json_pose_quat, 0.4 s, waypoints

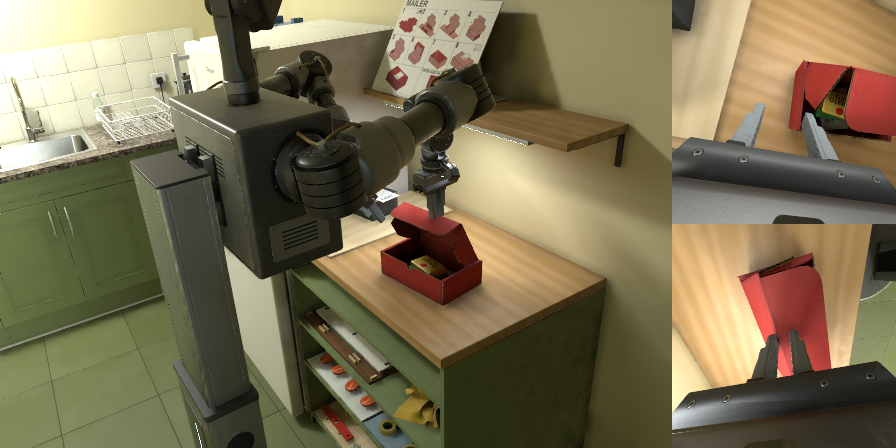R 542 39 211, 3 0 -100, -100 -6 -3, 17. L 469 219 164, 53 -3 -85, 3 -100 6, 51. Base. Camera -344 -984 843, 45 78 -43, 84 -53 -8
{"right": {"position": [0.542, 0.039, 0.211], "rotation": [0.010, -0.730, 0.684, -0.011], "gripper": 0.017}, "left": {"position": [0.469, 0.219, 0.164], "rotation": [0.023, 0.962, 0.022, 0.273], "gripper": 0.051}, "base": [0.000, 0.000, 0.000]}

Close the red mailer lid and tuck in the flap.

{"right": {"position": [0.521, 0.037, 0.195], "rotation": [0.030, -0.731, 0.681, -0.026]}, "left": {"position": [0.532, 0.267, 0.139], "rotation": [0.054, 0.989, 0.023, 0.138], "gripper": 0.076}}
